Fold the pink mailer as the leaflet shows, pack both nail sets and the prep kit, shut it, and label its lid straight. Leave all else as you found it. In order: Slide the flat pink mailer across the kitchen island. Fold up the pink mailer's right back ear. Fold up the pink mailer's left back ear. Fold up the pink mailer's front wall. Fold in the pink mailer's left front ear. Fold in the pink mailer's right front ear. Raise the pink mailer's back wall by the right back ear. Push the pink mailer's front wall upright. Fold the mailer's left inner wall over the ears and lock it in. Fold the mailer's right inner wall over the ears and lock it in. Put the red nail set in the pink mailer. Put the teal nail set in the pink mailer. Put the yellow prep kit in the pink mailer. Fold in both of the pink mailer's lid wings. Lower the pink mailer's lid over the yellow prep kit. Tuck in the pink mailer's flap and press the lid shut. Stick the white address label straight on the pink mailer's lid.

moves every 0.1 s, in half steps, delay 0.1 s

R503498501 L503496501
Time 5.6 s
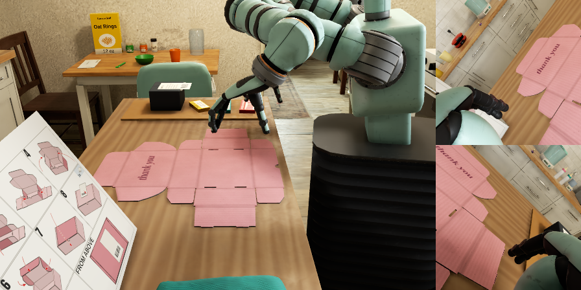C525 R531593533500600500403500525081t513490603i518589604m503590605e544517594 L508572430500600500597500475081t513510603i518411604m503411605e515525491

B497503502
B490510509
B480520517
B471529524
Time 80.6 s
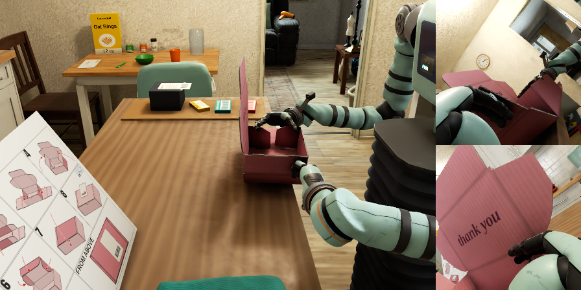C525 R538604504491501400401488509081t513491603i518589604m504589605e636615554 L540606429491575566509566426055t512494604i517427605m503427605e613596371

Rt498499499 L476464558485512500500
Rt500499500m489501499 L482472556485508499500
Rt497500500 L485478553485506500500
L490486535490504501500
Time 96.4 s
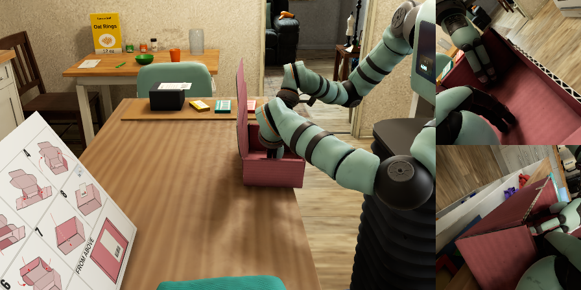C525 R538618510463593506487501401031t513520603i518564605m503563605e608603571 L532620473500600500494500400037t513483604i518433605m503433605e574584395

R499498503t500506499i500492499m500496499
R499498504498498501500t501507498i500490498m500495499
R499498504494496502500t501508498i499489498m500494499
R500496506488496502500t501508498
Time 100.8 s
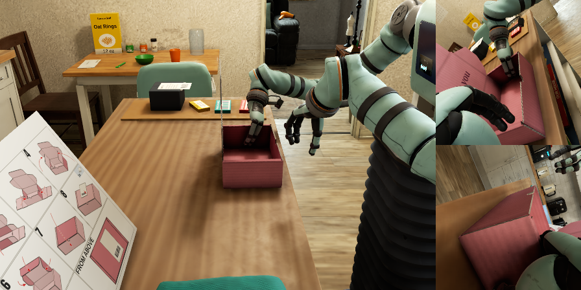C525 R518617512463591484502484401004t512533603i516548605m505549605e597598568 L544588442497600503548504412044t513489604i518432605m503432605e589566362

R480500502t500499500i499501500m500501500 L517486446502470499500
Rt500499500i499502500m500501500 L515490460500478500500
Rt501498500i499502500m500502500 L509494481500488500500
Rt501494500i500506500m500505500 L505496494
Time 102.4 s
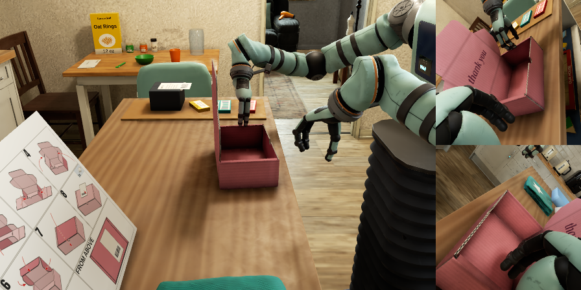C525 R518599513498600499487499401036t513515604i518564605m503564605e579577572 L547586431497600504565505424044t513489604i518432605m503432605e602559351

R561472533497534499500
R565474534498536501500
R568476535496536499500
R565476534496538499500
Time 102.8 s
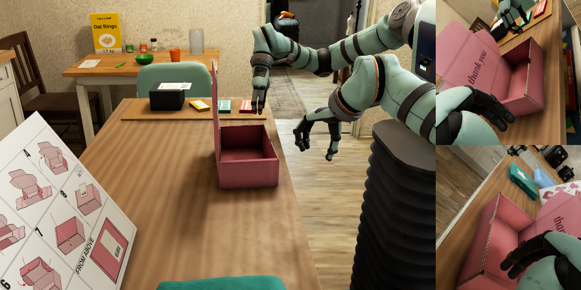C525 R530594519498600498465498407036t513515604i518564605m503564605e587578582 L547586431496600504565505424044t513489604i518432605m503432605e602559351

R565474534498538501500e562496552
R565474534498536501500
R568474535496536501500
R563476533496534501500
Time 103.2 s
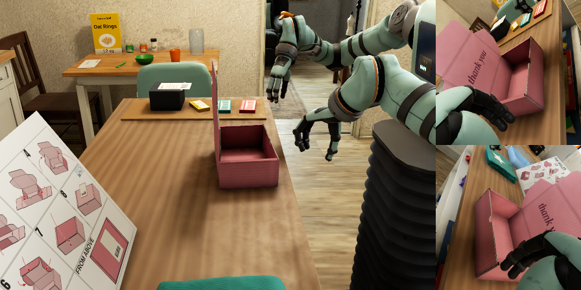C525 R546588528496600496437495423036t513515604i518564605m503564605e605576597 L547586431497600504565505424044t513489604i518432605m503432605e602559351

R538486520497520499500
R513494507
hold
hold
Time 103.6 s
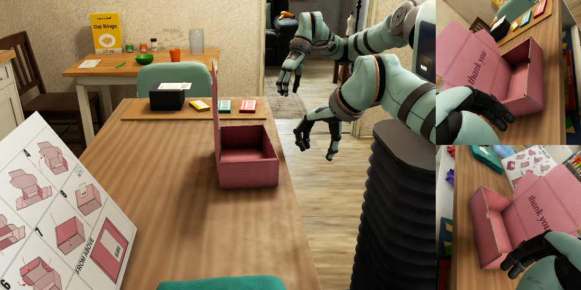C525 R550586531496600495430494429036t513515604i518564605m503564605e610574601 L547586431496600504565505424044t513489604i518432605m503432605e602559351

hold
hold
L506496500
R503496503 L506494498
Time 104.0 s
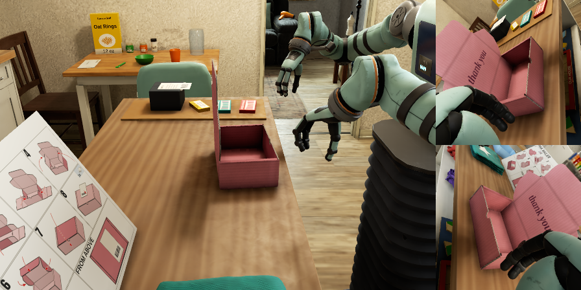C525 R550586530496600496430494429036t513515604i518564605m503564605e610574601 L547586431496600504565505424044t513489604i518432605m503432605e602559351

R503496503 L506496498
hold
hold
hold
B505493506
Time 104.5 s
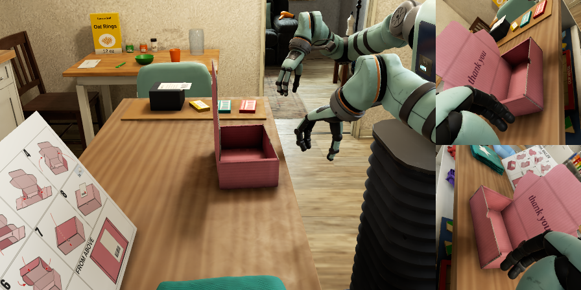C525 R550586531496600496430494429036t513515604i518564605m503564605e610573601 L548586431496600504565505424044t513489604i518432605m503432605e603559351

B512481517
R498502507500502500500 B519471525
B520468527
B516474521
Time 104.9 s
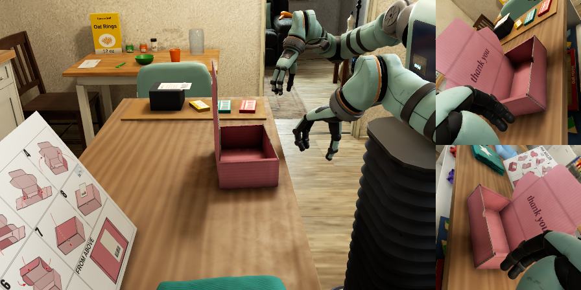C525 R545585533496600496433494426036t513515604i518564605m503564605e601574607 L546586433496600504568506427044t513489604i518432605m503432605e603559357

B508487511
hold
hold
hold
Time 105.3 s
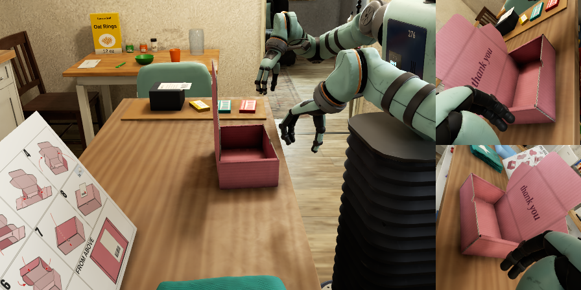C525 R537586537496600495436494424036t513515604i518564605m503564605e591573612 L543586438496600503571505430044t513489604i518432605m503432605e606558362

R497500505
hold
hold
hold
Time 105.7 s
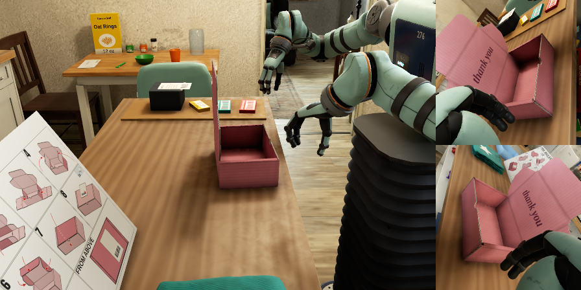C525 R538586536496600496436494424036t513515604i518564605m503564605e591573612 L543586437496600504571505430044t513489604i518432605m503432605e604559362

hold
hold
R499502523500514500500t500498500i500502500m500502500
R493510550499530498500t500497500i500503500m500503500
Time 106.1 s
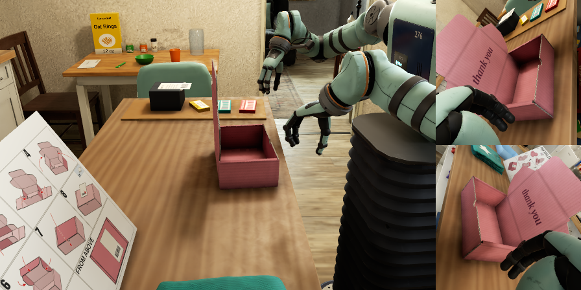C525 R538586537496600496436494424036t513515604i518564605m503564605e591573612 L543586437496600504571505430044t513489604i518432605m503432605e605559362

R494512561501534497500t500496500i500504500m500504500
R495510563501534497500i500502500m500502500e541496516
R495508558502534499500t500496500i500504500m500504500e540500513
R495510556502534499500t500498500i500502500m500502500e535498512
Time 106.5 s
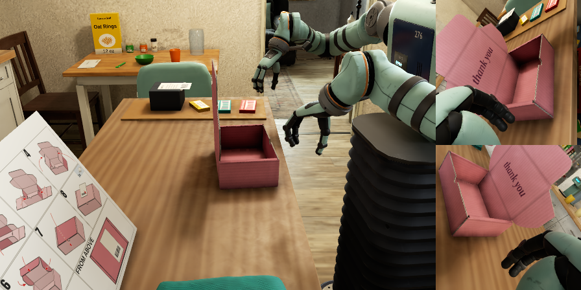C525 R536589549497600496419496441043t513512604i518567605m503567605e600572616 L543586437496600504571505430044t513489604i518432605m503432605e605559362

R493510557502534499500t500495500i500504500m500504500e533498511
R493510559501534497500t500498500i500502500m500502500e528498508
R493510559501534497500t500495500i500505500m500505500
R493510559502534499500t500498500i500502500m500502500
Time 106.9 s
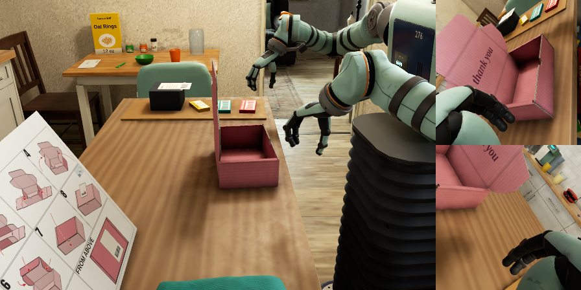C525 R534591562498600498407497464050t513508604i518571605m503571605e608572619 L543586437496600504571505430044t513489604i518432605m503432605e605559362

R493508559502534499500t500495500i500505500m500505500
R495510558502534499500t500498500i500502500m500502500
R495510556501534497500t500495500i500505500m500505500e515502501
R493510557501534497500t500498500i500501500m500502500e510502499
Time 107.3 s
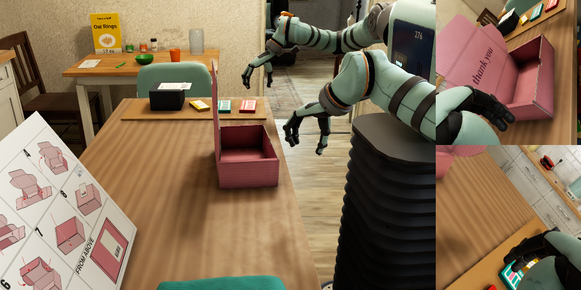C525 R532595576499600499400499492059t513504604i518575605m503575605e614571620 L543586437496600504571505430044t513489604i518432605m503432605e605559362

R493510557504534499500t500495500i500505500m500505500e509500501
R496508554502532499500t500496500e507498502
R498504534502520499500e503500501
hold
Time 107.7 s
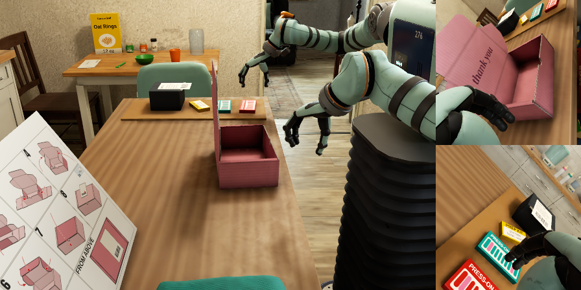C525 R530597587500600499401500514068t513499604i518580605m503580605e616571620 L543586437496600504571505430044t513489604i518432605m503432605e605559362

hold
hold
hold
hold
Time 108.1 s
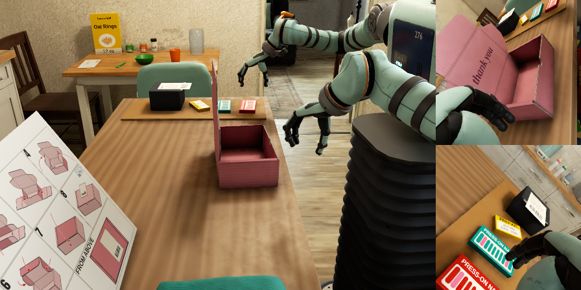C525 R530597589500600500402500517070t512498604i518581605m503581605e616571620 L543586437496600504571505430044t513489604i518432605m503432605e604559362

R501498497
hold
R501496497
hold
hold
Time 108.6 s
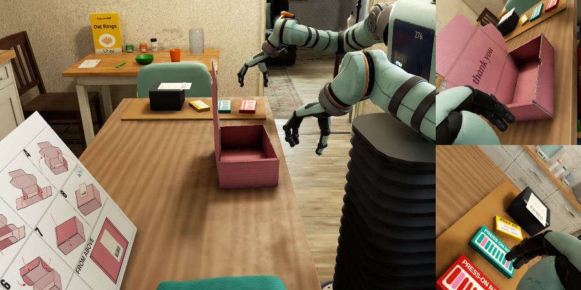C525 R530597588500600500401500517070t512498604i518581605m503581605e616571620 L543586437496600504571505430044t513489604i518432605m503432605e604559362

R488538508500498500500
R474576517
R479576513500498500500
R492558507
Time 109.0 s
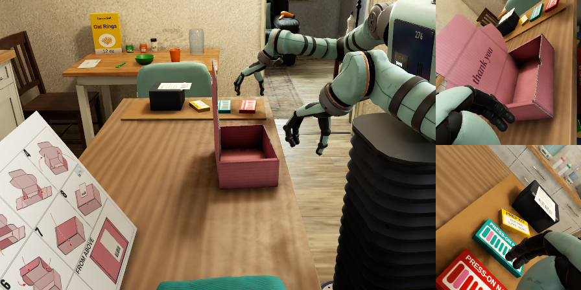C525 R526608590500600500401500516070t513498604i518581605m503581605e615576618 L543586437496600504571505430044t513489604i518432605m503432605e604559362

R499542503
R503530501
R502516499
hold
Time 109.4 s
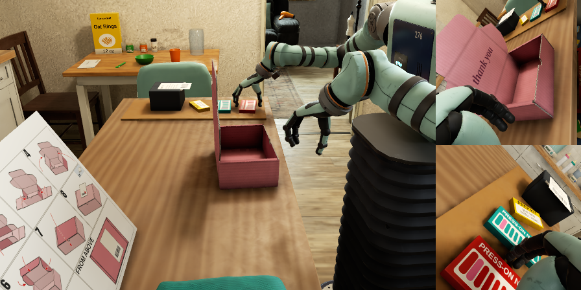C525 R525617591500600500401500516070t513498604i518581605m503581605e617581615 L543586437496600504571505430044t513489604i518432605m503432605e605559362

hold
Rt500503500i500497500m500497500
Rt500505500m500498500
Rt500502500m500498500
Rm500499500
Rt500502500i500497500m500497500
Rt500504500i500498500m500499500
Rt500509500i500495500m500498500
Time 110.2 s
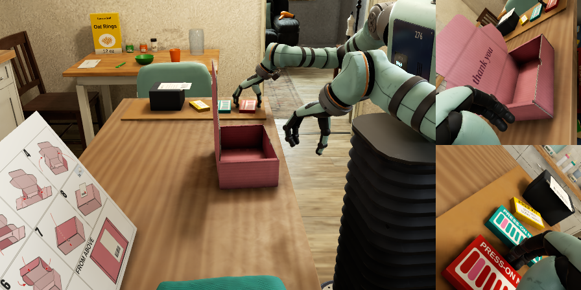C525 R525617591500600500401500516062t513502604i518576605m503577605e617582615 L543586437496600504571505430044t513489604i518432605m503432605e604559362

Rt500502500i500498500m500499500
Rt500501500i500497500m500497500
Rt500502500m500499500
Rt500508500i500495500m500498500
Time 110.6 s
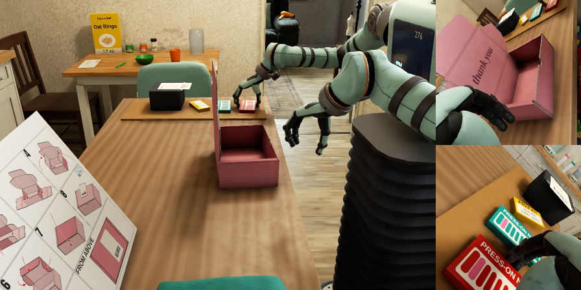C525 R525617591500600500401500516055t513506604i518573605m503575605e617582615 L543586437496600504571505430044t513489604i518432605m503432605e604559362

Rt501514499i500492500m500497500
Rt501514499i500490500m500496500
Rt501514499i499488500m500495500
hold
R502496499
R504490499
R506472500
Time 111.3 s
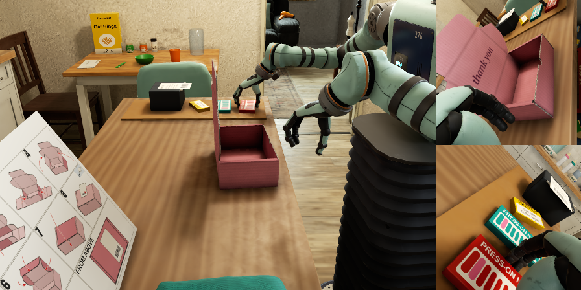C525 R525617591500600500401500516051t513509605i518572606m503573605e617582615 L543586437496600504571505430044t513489604i518432605m503432605e604559362

R512454498e501482510
R528442495
R541438491500498500500
R541434478500496500500
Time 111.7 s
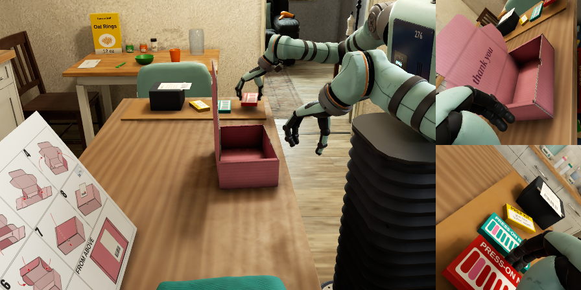C525 R529607590500600500401500516051t513509605i518572606m503573605e619575618 L543586437496600504571505430044t513489604i518432605m503432605e605559362

R532436463500494500500
R511452436499488498500
R493470412499482498500e436490497
R483480400500480500500
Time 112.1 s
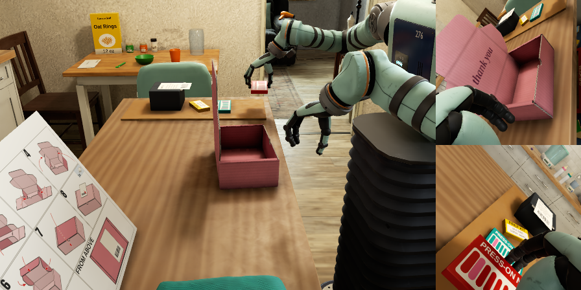C525 R534596582500600500401500510051t513509605i518572606m503573605e617569621 L544586437496600504571505430044t513489604i518432605m503432605e605559362

R483482399498480501500
R484482398498480501500
R484482398498478501500e410516459
R484482396498478501500e408520449
